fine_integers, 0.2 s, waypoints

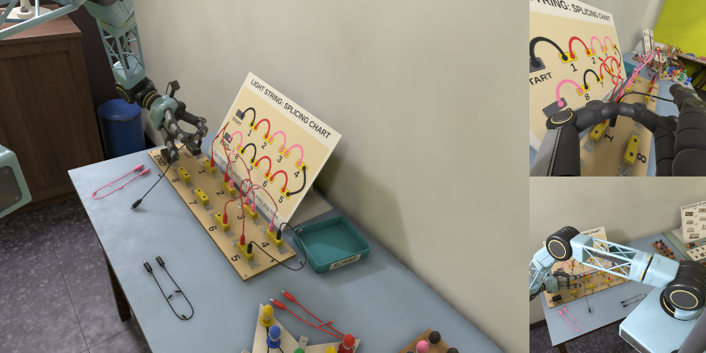R 740 57 135, -4 -97 -26, -99 -1 17, 0, tips 0 -10 157, 30 95 176, 0 6 161, -30 103 174. Base. Camera -15 -559 751, 70 36 -61, 52 -85 9
73982,5658,13461,14632,-12761,9377,0,0,-957,15676,3034,9456,17631,0,645,16130,-3034,10283,17352,0,0,0

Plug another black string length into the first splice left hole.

76874,4131,11638,14728,-12747,9494,0,0,608,14605,3034,9461,17626,0,-2108,13869,-3034,10793,17003,-2,-2,0
